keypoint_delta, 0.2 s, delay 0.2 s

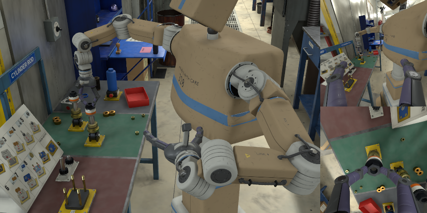R -365 791 1590, 0 100 0, -93 0 36, 26, tips 0 -21 146, 0 21 146. L 20 529 868, -18 7 98, 98 6 18, 126, tips 0 75 146, 0 -74 147. Base. Camera 1013, -1 46 89, 100 3 0

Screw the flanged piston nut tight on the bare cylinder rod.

R498500500508501483494501516t500492500i500508500 L499500500501500499501500499 B500500500
